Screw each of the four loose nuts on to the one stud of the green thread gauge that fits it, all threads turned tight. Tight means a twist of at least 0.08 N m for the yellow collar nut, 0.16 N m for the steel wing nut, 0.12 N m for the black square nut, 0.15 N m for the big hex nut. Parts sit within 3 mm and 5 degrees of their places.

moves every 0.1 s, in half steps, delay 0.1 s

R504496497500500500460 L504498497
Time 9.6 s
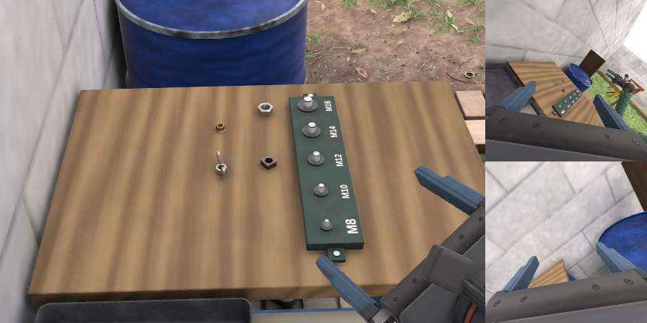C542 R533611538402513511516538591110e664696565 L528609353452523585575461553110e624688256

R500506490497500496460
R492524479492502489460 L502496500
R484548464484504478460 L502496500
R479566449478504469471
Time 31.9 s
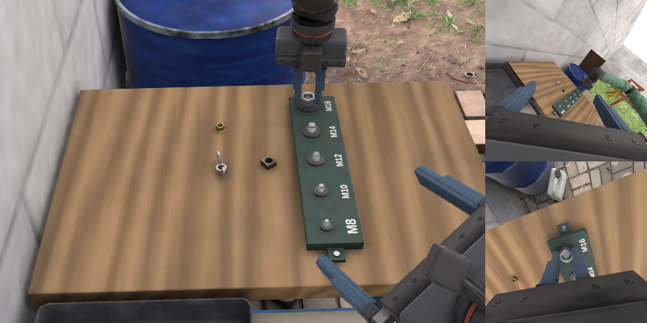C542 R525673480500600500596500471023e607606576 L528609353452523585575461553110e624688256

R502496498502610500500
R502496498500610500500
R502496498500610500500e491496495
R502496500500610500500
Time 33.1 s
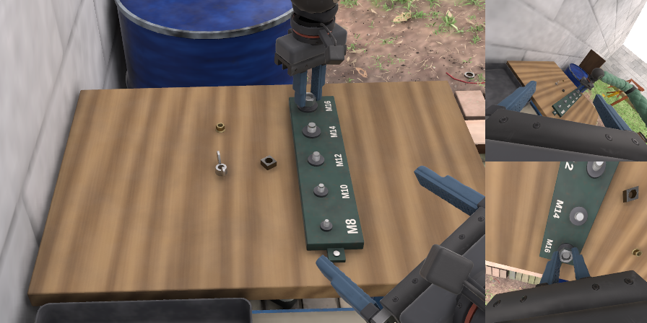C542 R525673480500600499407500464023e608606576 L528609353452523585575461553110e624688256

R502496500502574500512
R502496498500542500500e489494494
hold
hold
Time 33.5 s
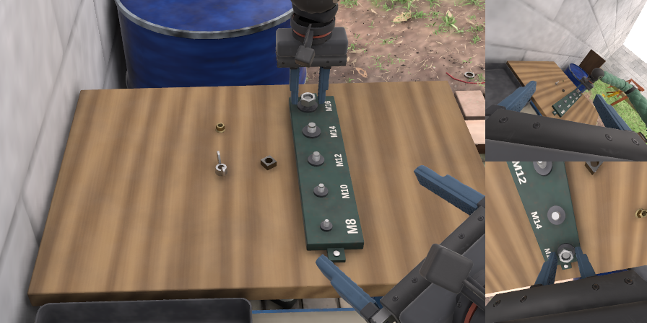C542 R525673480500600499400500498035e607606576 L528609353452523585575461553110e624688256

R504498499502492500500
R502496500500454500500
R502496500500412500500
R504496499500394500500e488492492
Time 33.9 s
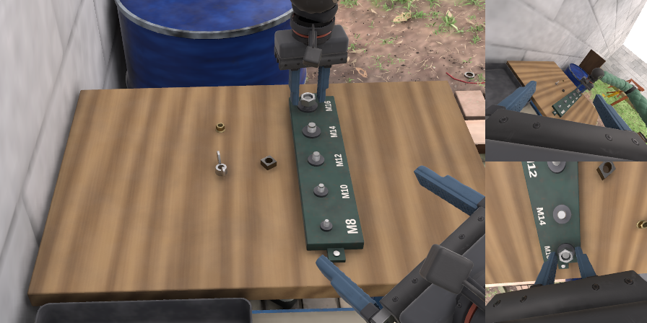C542 R525673480500600500406500465035e607607576 L528609353452523585575461553110e624688256

R504496497500390500500
R502494498500390500500
R502498500500388500500
R502498500500388500500e489498494
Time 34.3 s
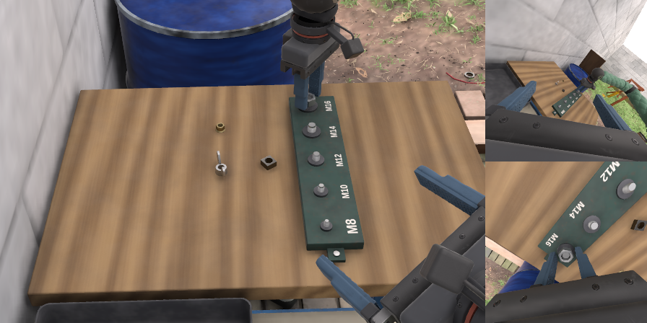C542 R525673480500600500462500407035e607606576 L528609353452523585575461553110e623688256

R502496500500388500500
R502496498500386500500
R504498499500390500500e488494492
R502496500500390500500
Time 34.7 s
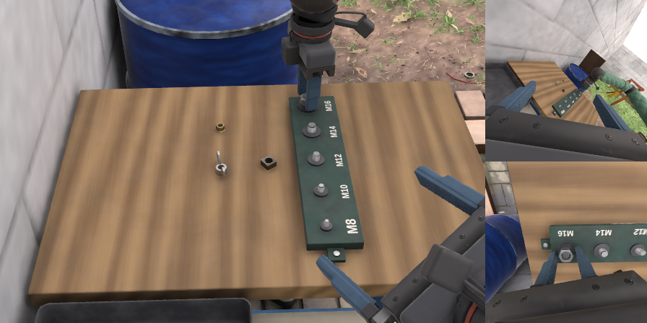C542 R525673480501600500543500410035e607606576 L528609353452523585575461553110e624688256

R502494498500388502500
R504496499500386500500
R504498499500390500500e491496495
R502496500500388500500
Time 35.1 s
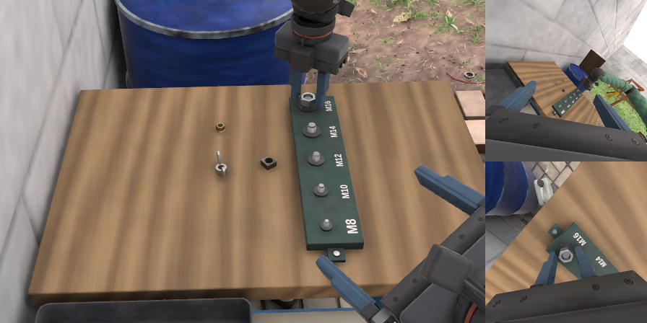C542 R525673480500600500596500471035e607606576 L528609353452523585575461553110e624688256

R502496498500390500500
R502498498500388500500
R502496498500388502500e488494492
R502496500500388502500
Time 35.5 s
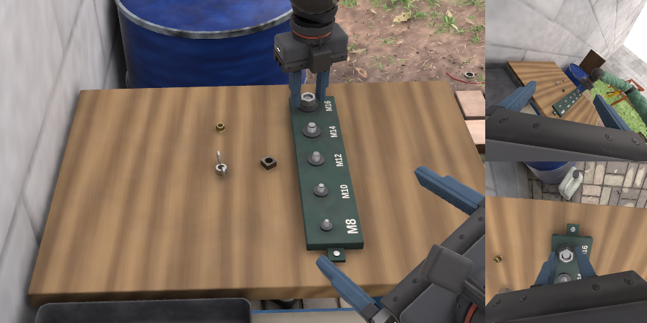C542 R525673480500600500580500560035e607606576 L528609353452523585575461553110e624688256

R502494500500388500500
R504496499500388500500
R502496498500388500500e489496494
R502498500500388500500
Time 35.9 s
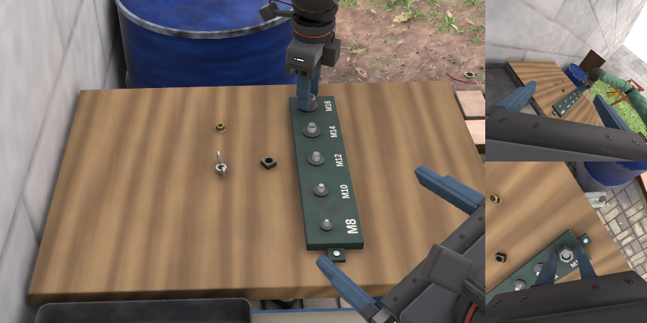C542 R525673480500600500520500598035e607607576 L528609353452523585575461553110e623688256

R502496500500392500500
R504498499500406500500e491498495
R504496497500428500500
R502496498500460502500
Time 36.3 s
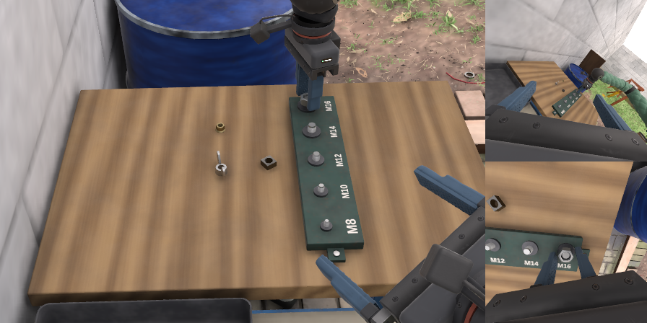C542 R525673480500600500453500588035e607606576 L528609353452523585575461553110e624688256

hold
R502496500500498500500
R502496500500500500465
hold
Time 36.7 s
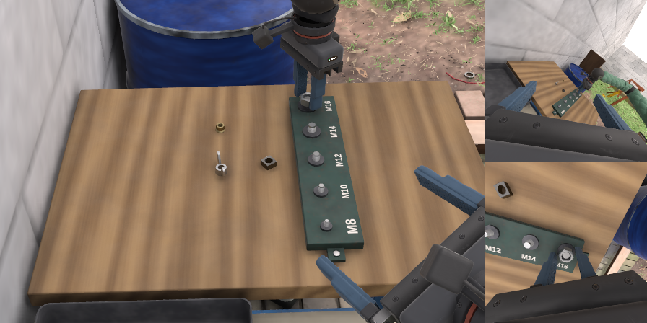C542 R525673480500600500448500586030e607607576 L528609353452523585575461553110e624688256

hold
hold
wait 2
R502496500500546500500
R502496500500592500500e491494495
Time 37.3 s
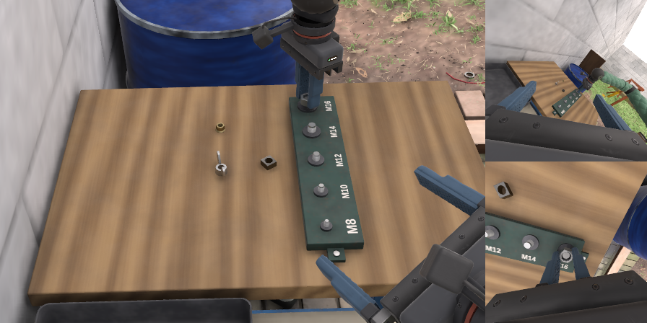C542 R525673480500600500451500587023e607607576 L528609353452523585575461553110e624688256

R502496500500612500500
R502496500500612500500
R502496500500612500500
R502496498500610500500e489496494
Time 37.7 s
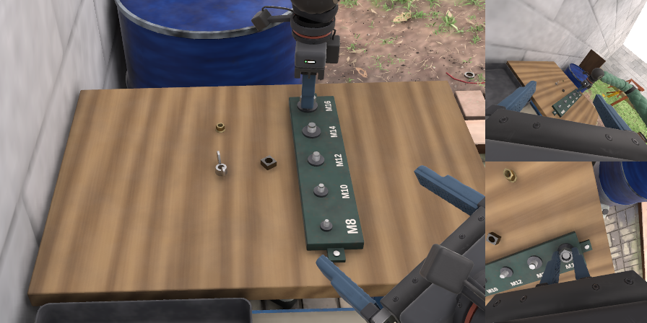C542 R525673480500600500530500595023e607607576 L528609353452523585575461553110e624688256

R502496498500612500500
R502496498500610500500
R504496499500614500500e488494492
R502496500500612500500
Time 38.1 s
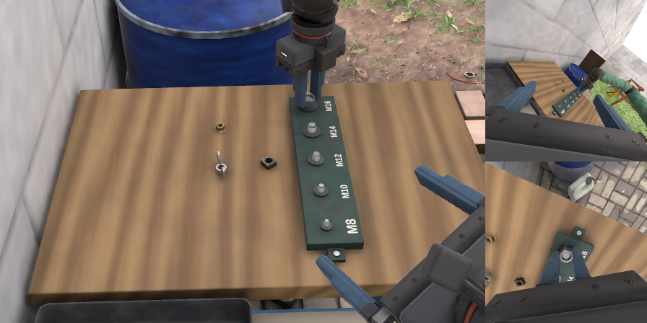C542 R525673480500600500591500542023e607606576 L528609353452523585575461553110e624688256

R502496498500612500500
R502496498500610500500
R502496498500614500500e489494494
R502496498500614500500
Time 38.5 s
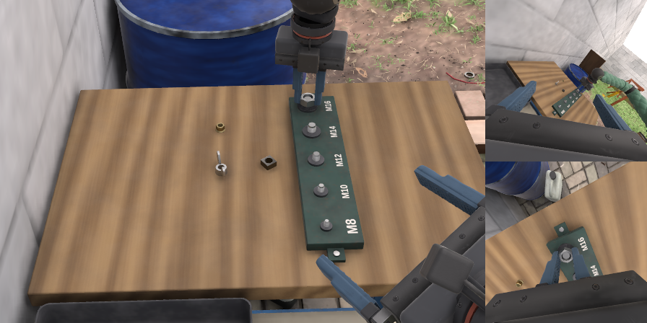C542 R525673480500600500592500461023e607606576 L528609353452523585575461553110e624688256

R502496498500612500500
R502496498500612500500e491496495
R502496498500612500500
R502496498500612500500
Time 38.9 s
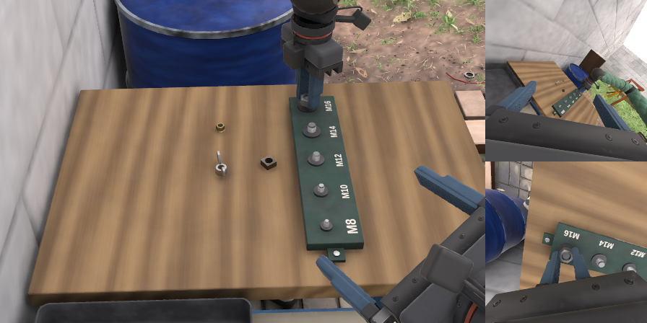C542 R525673480500600500524500403023e607606576 L528609353452523585575461553110e624688256

R502496498500614500500e489498494
R502496498500612500500
R502496500500610500500
R502496500500612500500e488496492
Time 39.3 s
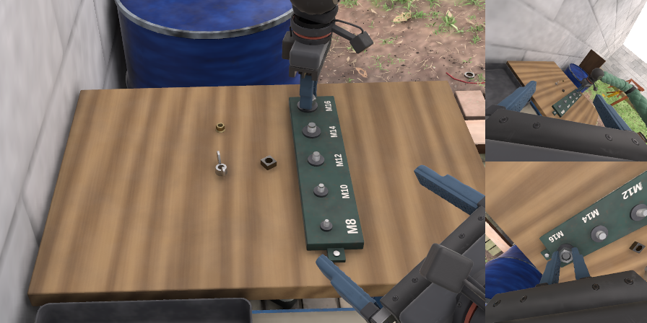C542 R525673480500600500452500412023e607607576 L528609353452523585575461553110e624688256

R502496500500610500500
R502496498500610500500
R502496500500590500500
R502496500500570500512e491494495
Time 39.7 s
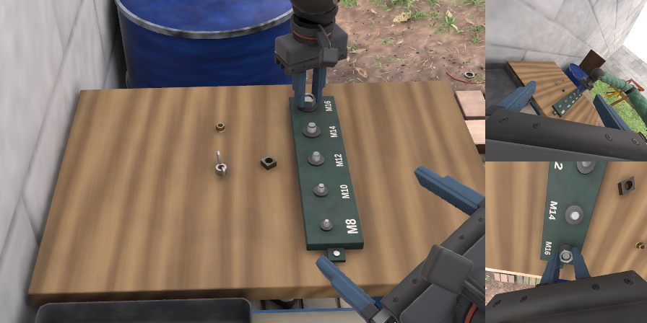C542 R525673480500600500404500473023e607607576 L528609353452523585575461553110e624688256

R502496500500540500500
hold
hold
R502496498500492500500
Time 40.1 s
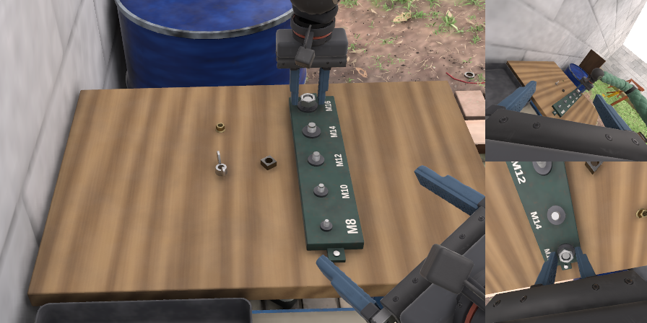C542 R525673480500600499400500497035e607606576 L528609353452523585575461553110e624688256

R502496498500454500500
R504496497500412500500
R504496499500394500500e491496495
R502496500500388500500
